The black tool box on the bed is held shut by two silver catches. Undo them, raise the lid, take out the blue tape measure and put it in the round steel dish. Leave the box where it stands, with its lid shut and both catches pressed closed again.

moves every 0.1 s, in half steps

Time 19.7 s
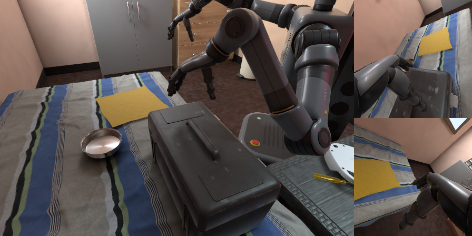C535 R505560508499600500408499540096t517487622i529606624m506607625r482607621e594530557 L513572381501600500592499460096t517513622i529394623m506393625r482393621e589590350

hold
R500498500
R500496500
R500490500e500490500 Le509494501
R500484500e500484500 Le513490502
R500480500e500480500 Le517490504
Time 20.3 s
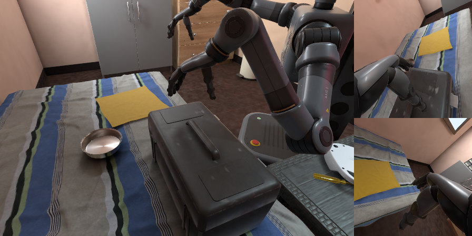C535 R505557508499600500408499540096t517487622i529606624m506607625r482607621e594528557 L513572381501600500592499460096t517513622i529394623m506393625r482393621e591588351

R500478500e500478500 L500502500e518488505
R500474500e502472501 Le521484505
R502470501e502468501 L500502500e523482506
R502466501e502466501 Le524480507
R500462500e500462500 Le526476508
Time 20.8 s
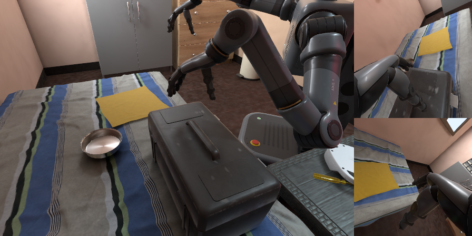C535 R505550508499600500408499540096t517487622i529606624m506607625r482607621e594520557 L513572381501600500592499460096t517513622i529394623m506393625r482393621e596584352

R500460500e500460500 Le529472508
R500458500e500458500 Le529470508
R500456500e500458500 L499500502e528470509
R500454500e500456500 Le526468508
R500456500e500456500 Le526468508
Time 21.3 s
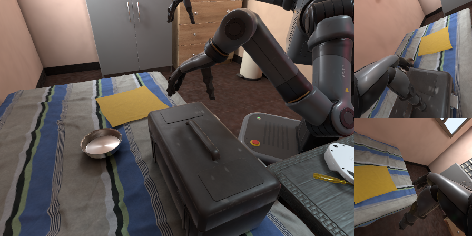C535 R505538508499600500408499540096t517487622i529606624m506607625r482607621e594509557 L513572381501600500592499460096t517513622i529394623m506393625r482393621e603576354

R500456500e500456500 Le525468510
R500456500e500458500 Le525468510
R500454500e500458500 Le523466509
R500458500e500458500 L500500500e521466508
R500460500e500460500 Le520466509
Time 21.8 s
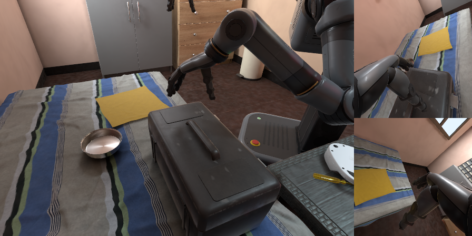C535 R505527507499600500408499540096t517487622i529606624m506607625r482607621e594498556 L513572381501600500592499460096t517513622i529394623m506393625r482393621e609567357

R502462501e502462501 Le519466511
R502466501e502462501 L500500500e519466511
R500470500e500466500 Le516468509
R500474500e500472500 Le513474506
R500478500e500478500 L500498500e509480504
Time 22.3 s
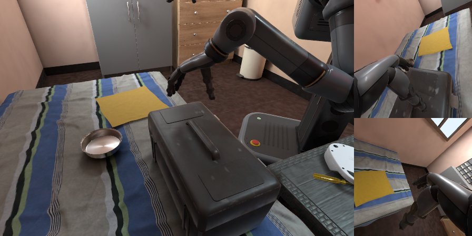C535 R505518508499600500408499540096t517487622i529606624m506607625r482607621e594488557 L513572381501600500592499460096t517513622i529394623m506393625r482393621e614559359

R500480500e500482500 Le505484503
R500484500e500486500
R500490500e500490500
hold
hold
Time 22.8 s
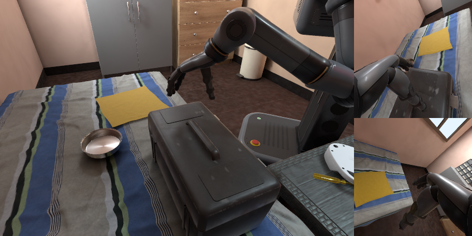C535 R505515508499600500408499540096t517487622i529606624m506607625r482607621e594485557 L513572381501600500592499460096t517513622i529394623m506393625r482393621e615556360

hold
L506500495497492505500
L513502492494484508500t500499500r500501500
L521508488491476513500i500501500m500501500
L523508484489470516500t500501500i500501500m500501500r500501500
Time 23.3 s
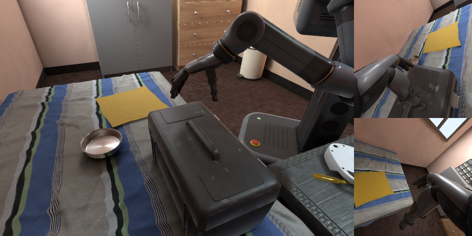C535 R505515508499600500408499540096t517487622i529606624m506607625r482607621e594485557 L516573379494600494596504473096t517512622i529395624m506393625r482394621e621557363

L526508484487468518500t500500501
L526510484487468518500i500501500m500502500r500501500
L524510483487468515500t500498501m500501500
L524510483487468515500i500501501m500501500r500501500e552500541
L524510483486468517500e553488522
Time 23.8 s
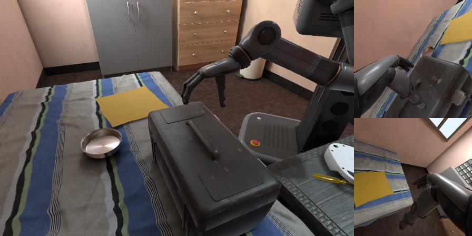C535 R505515508499600500408499540096t517487622i529606624m506607625r482607621e594485557 L522575374482596479598518501096t517511623i529396624m506395625r482395621e637559375

L524510483487468518500t500499500m500501500r500501500e550480513
L525510481487468518500e545480509
L527512482487468518500i500501500m500502500r500501500e540480509
L528512481487468518500m500501500e539480508
L530514477487470518500t500499501i500501500r500501500e535478505
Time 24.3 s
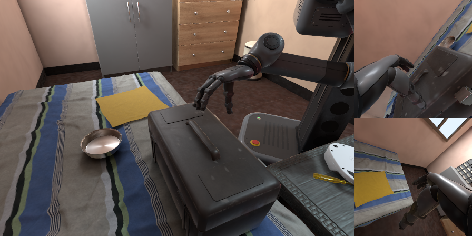C535 R505515508499600500408499540096t517487622i529606624m506607625r482607621e594485557 L529578369475589462590536526096t517510622i529398624m506397624r482397621e649553378

L536516474488470521500m500501500r500501500e536474501
L543520469491470523500i500502500r500502500e539466490
L557526464493476527500t500496501i500504501m500502500e545444470
L562530460496480527500t500499500i500501500e540432450
L542522471497488518500i500499500e511442432
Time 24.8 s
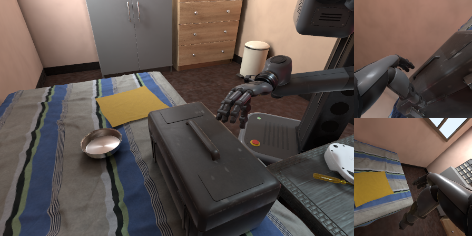C535 R505514508499600500408499540096t517487622i529606624m506607625r482607621e594485557 L543584360467580450572556542091t517507624i528400625m506398624r483398621e660541373

Le477460421
Le460466418
Le453464421
Le450462426
L499498502500500500500e445462432
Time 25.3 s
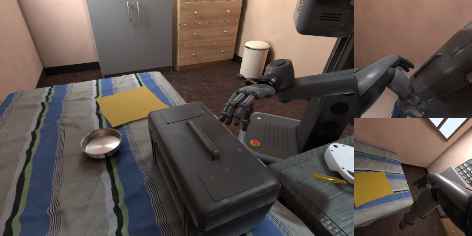C535 R505515508499600500408499540096t517487622i529606624m506607625r482607621e594485557 L543584359467579449571557542092t517508623i529399625m506399624r483398621e650531352

Le441460437
Le438458442
Le431458449
Le427456454
L499498502e429458462
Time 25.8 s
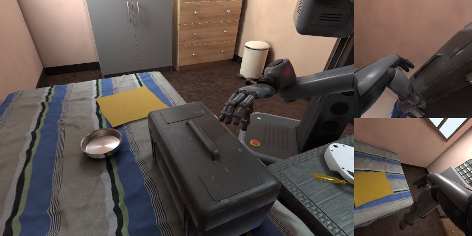C535 R505515508499600500408499540096t517487622i529606624m506607625r482607621e594485557 L543584359467579449571557542092t517508623i529399625m506399624r483398621e633520337

Le425456467
Le423456473
L499500502e426460480
Le426462487
Le424462493
